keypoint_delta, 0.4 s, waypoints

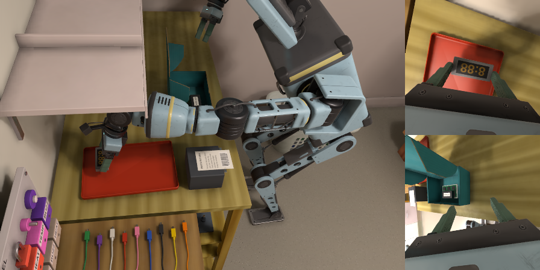R 65 770 1223, -32 81 -50, -31 41 86, 80. L -239 875 668, -34 94 -7, -21 -1 98, 89. Base. Camera 936, 7 74 66, 100 -9 0

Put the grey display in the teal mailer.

R500500500 L643477527497480525483510546 B500500500
